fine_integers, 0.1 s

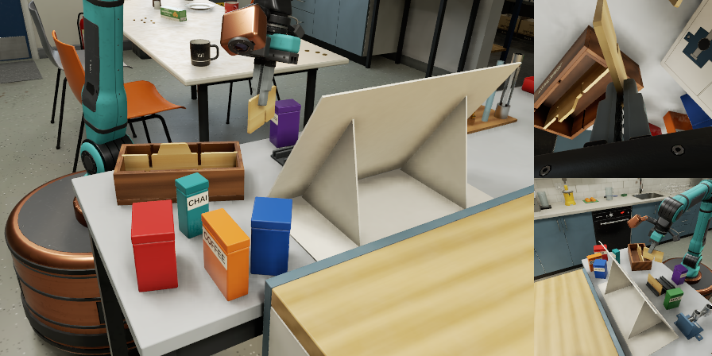R 661 -295 1017, -3 -28 -96, 99 -11 0, 4. Base. Camera 951 -1110 1334, -27 83 -49, 94 33 3
66139,-29494,101677,21922,19572,-3162,381,0,0,0

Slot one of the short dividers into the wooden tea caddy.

62306,-33664,103208,18172,22442,-2839,31,0,2,0
